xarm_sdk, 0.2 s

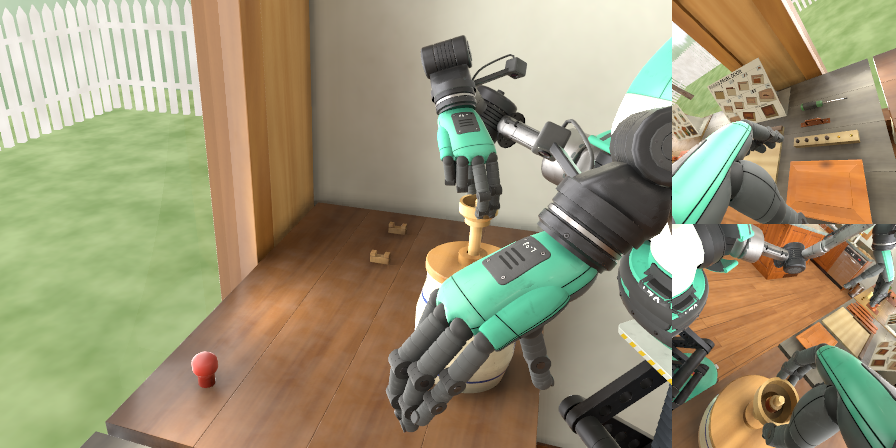R 356 -141 306, -12 0 -99, 10 99 -1, 50, tips 15 13 124, 24 78 125, 6 78 125, -10 43 56, -22 42 51. L 539 281 337, 0 0 -100, -100 0 0, 96, tips 15 12 123, 21 -106 124, 4 -106 125, -12 -107 122, -28 -104 102. Base. Camera 710 626 652, -16 -89 -42, -98 18 -1
right.set_servo_cartesian([356.4, -140.9, 305.8, -179.2, -6.9, 174.2])
right.set_gripper_position(446)
right.move_thumb(14.9, 12.5, 124.3)
right.move_index(23.6, 78.0, 125.5)
right.move_middle(6.4, 77.8, 125.2)
right.move_ring(-9.7, 43.2, 56.1)
right.move_little(-21.5, 42.1, 51.0)
left.set_servo_cartesian([539.3, 280.6, 337.3, 179.9, -0.1, -90.0])
left.set_gripper_position(850)
left.move_thumb(15.1, 12.0, 123.1)
left.move_index(21.1, -105.7, 124.2)
left.move_middle(4.0, -106.2, 125.3)
left.move_ring(-12.5, -106.9, 121.5)
left.move_little(-28.1, -104.4, 102.2)
base.move(0.0, 0.0, 0.0)

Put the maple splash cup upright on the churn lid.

right.set_servo_cartesian([356.5, -140.9, 276.5, -179.2, -7.5, 174.2])
right.set_gripper_position(312)
right.move_thumb(15.9, 29.4, 122.2)
right.move_index(22.7, 70.0, 124.5)
right.move_middle(6.4, 69.9, 123.2)
right.move_ring(-9.8, 43.3, 55.7)
right.move_little(-21.1, 42.2, 51.2)
left.set_servo_cartesian([539.3, 280.4, 337.2, 180.0, 0.0, -90.0])
base.move(0.1, 0.2, 0.0)
